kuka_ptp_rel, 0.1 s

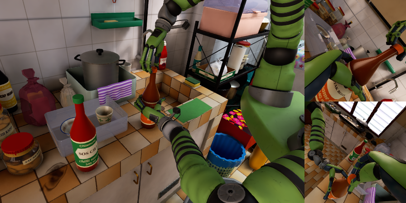R joints -60 50 -78 112 -101 -61 69, 590 -138 300, 0 0 -100, 57 82 0, 38, tips 15 14 147, 23 66 144, 6 67 144. L joints 34 92 44 110 -51 -41 34, 577 -147 145, 4 -100 0, -100 -4 0, 84, tips 15 9 145, 23 -89 144, 6 -89 144. Torso joints 581. Camera 571 583 607, 1 -84 -55, -99 -7 9

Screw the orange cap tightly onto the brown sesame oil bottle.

R: PTP_REL {A1 -0.16, A2 0.27, A3 -0.29, A4 0.04, A5 0.20, A6 0.02, A7 0.73}
R: GRIP(29.0)
R: SET_thumb({thumb_x 0.0, thumb_y 2.3, thumb_z 0.0})
R: SET_index({index_x 0.0, index_y -2.8, index_z -0.5})
R: SET_middle({middle_x 0.0, middle_y -2.1, middle_z -0.5})
L: GRIP(68.7)
